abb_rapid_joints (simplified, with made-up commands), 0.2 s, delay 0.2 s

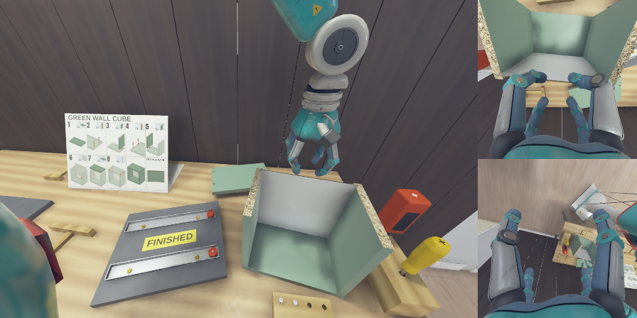R joints 5 147 6 82 -34 104 92, 308 -456 729, 0 0 -100, 0 100 0, 126, tips 0 -73 123, 72 0 123, 0 72 123, -72 0 123. L joints 104 28 -124 89 -65 42 -135, 468 101 266, 3 -4 -100, -94 33 -4, 47, tips 0 30 123, 30 0 123, 0 -30 123, -30 0 123. Torso joints 645. Base. Head 36 34. Camera 147 52 478, 67 49 -57, 59 -81 0
T_ROB_R: MoveAbsJ [4.9,146.7,6.1,82.4,-33.5,104.3,92.3], v10, fine, tool0;
T_ROB_R: g_MoveTo 126.1;
T_ROB_R: Set_thumb [0.0,-72.6,123.2];
T_ROB_R: Set_index [72.4,0.0,123.3];
T_ROB_R: Set_middle [0.0,72.4,123.3];
T_ROB_R: Set_ring [-72.5,0.0,123.2];
T_ROB_L: MoveAbsJ [104.3,27.9,-123.6,88.6,-65.1,41.6,-134.9], v10, fine, tool0;
T_ROB_L: g_MoveTo 47.2;
T_ROB_L: Set_thumb [0.0,30.2,122.5];
T_ROB_L: Set_index [30.4,0.0,122.8];
T_ROB_L: Set_middle [0.0,-30.4,122.9];
T_ROB_L: Set_ring [-30.4,0.0,123.0];
Set_torso [645.3];
Set_base [0.0,0.0,0.0];
Set_head [36.1,34.4];

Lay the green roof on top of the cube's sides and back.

T_ROB_R: MoveAbsJ [4.9,146.8,6.2,82.4,-33.5,104.3,92.3], v10, fine, tool0;
T_ROB_R: Set_thumb [0.0,-72.5,123.2];
T_ROB_R: Set_index [72.3,0.0,123.3];
T_ROB_R: Set_middle [0.0,72.3,123.3];
T_ROB_R: Set_ring [-72.3,0.0,123.3];
T_ROB_L: MoveAbsJ [105.9,37.6,-127.0,98.8,-64.5,29.6,-124.5], v300, fine, tool0;
T_ROB_L: g_MoveTo 48.0;
T_ROB_L: Set_thumb [0.0,31.1,122.0];
T_ROB_L: Set_index [30.9,0.0,122.7];
T_ROB_L: Set_middle [0.0,-30.8,123.0];
T_ROB_L: Set_ring [-31.0,0.0,122.7];
